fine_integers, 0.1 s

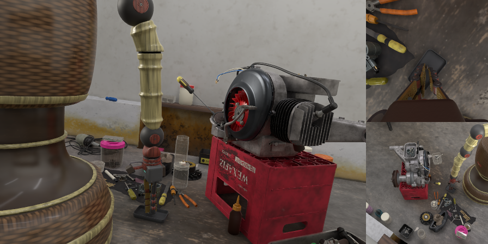R 398 -145 34, 7 -3 -100, -39 -92 0, 8. Camera -237 -807 538, 74 65 -18, 67 -74 10
39842,-14477,3365,30646,-6242,1216,842

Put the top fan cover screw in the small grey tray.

39845,-14464,3378,30643,-6240,1180,2055
